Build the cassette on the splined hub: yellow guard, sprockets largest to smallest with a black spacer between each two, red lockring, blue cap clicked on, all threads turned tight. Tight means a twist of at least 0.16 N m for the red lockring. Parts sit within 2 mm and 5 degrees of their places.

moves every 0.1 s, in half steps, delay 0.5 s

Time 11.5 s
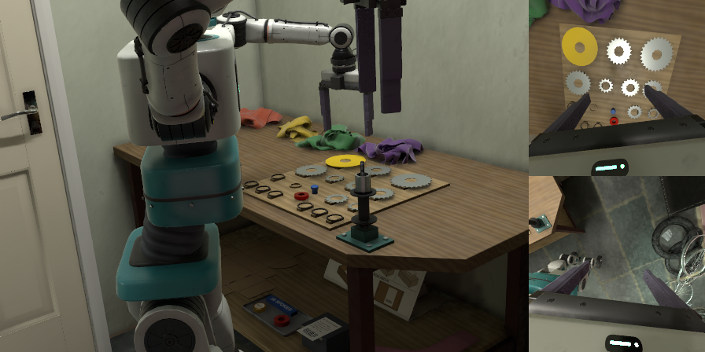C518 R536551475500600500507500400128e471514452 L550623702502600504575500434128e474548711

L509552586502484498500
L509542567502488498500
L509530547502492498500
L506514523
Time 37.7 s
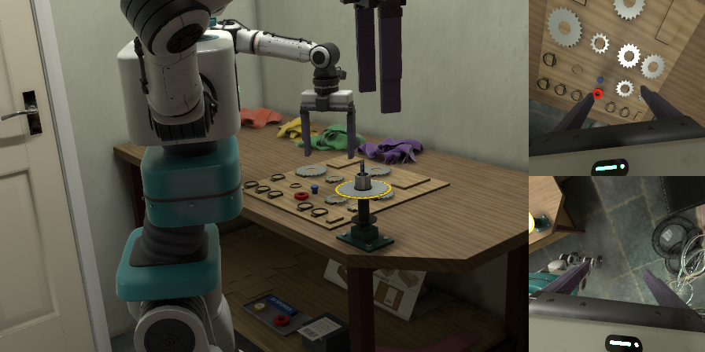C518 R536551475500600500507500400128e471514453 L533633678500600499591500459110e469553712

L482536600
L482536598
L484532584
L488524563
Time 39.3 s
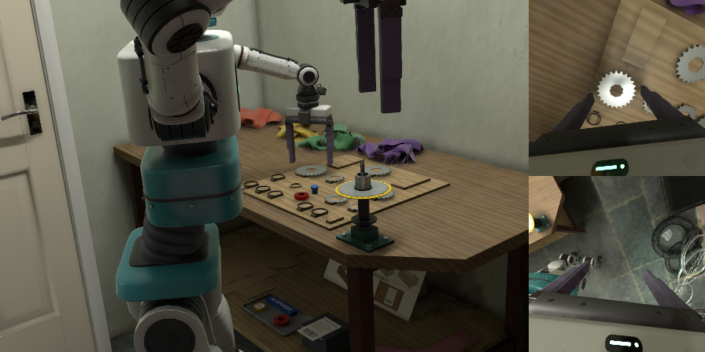C518 R536551475500600500507500400128e471514453 L524654730500600500591501459110e455559714

L502500500500500500480
hold
L500500500
hold
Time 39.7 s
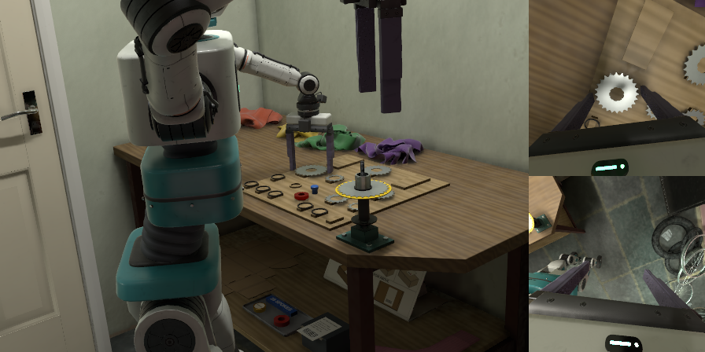C518 R536551475500600500507500400128e471514453 L524659730499600500591501458110e458560714

hold
hold
hold
hold
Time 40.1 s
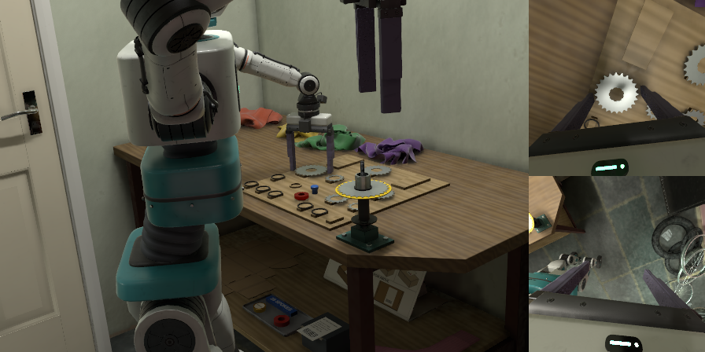C518 R536551475500600500507500400128e471514453 L524659730499600500591501458110e458560714

L501468494
L504440481
L509438453
L515450424
L517458408
L520462401
L520464399
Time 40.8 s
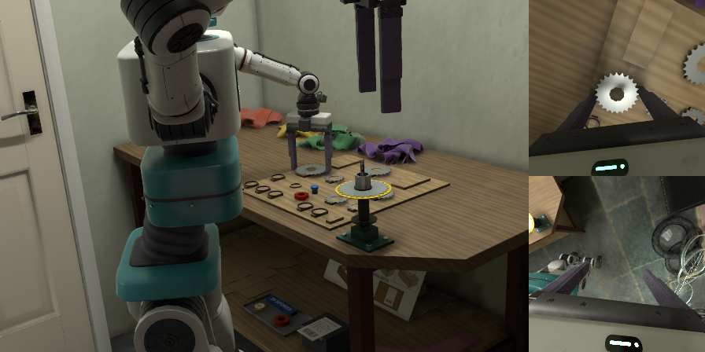C518 R536551475500600500507500400128e471514453 L524657729499600500591501458100e457560714

L520466398
L520464398
L518464400
L520464399e552480493
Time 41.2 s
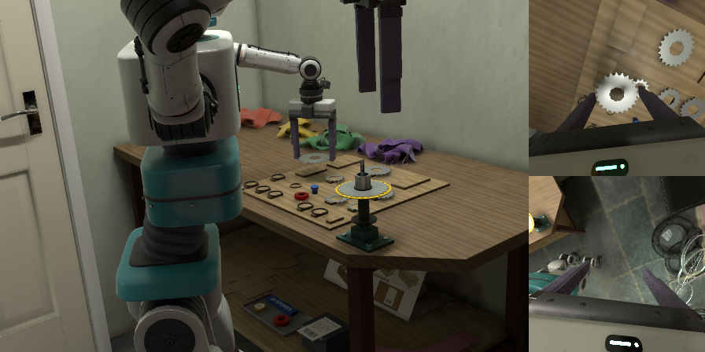C518 R536551475500600500507500400128e471514453 L527645715500600501591501458100e454559714

L520464399e563472488
L520464399
L518464400
L518464400
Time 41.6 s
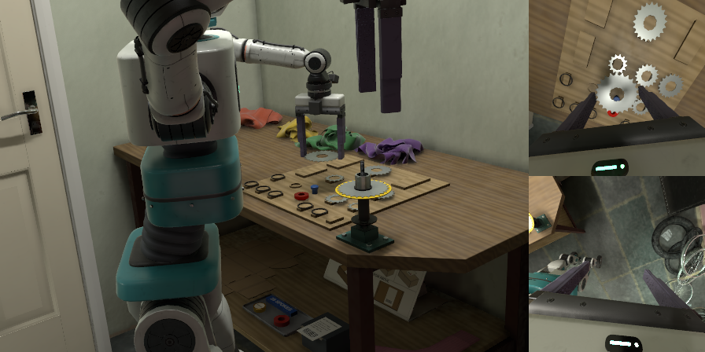C518 R536551475500600500507500400128e471514453 L531637692499600501591501458100e460558713

L520464399
L520464398e580466458
L520464399e576460452
L520462399
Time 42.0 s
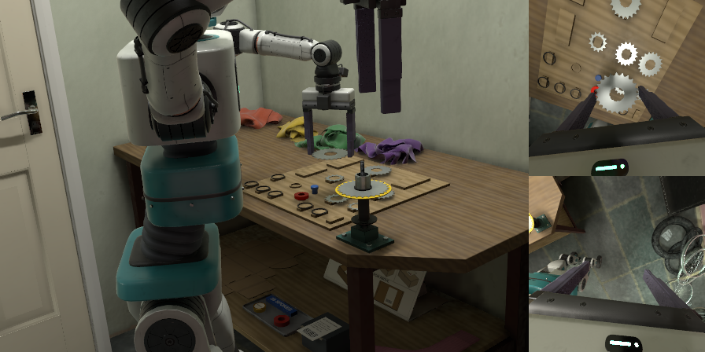C518 R536551475500600500507500400128e471514453 L535629670499600501591501458100e474553711

L520462399
L520466399
L520470399
L518482404
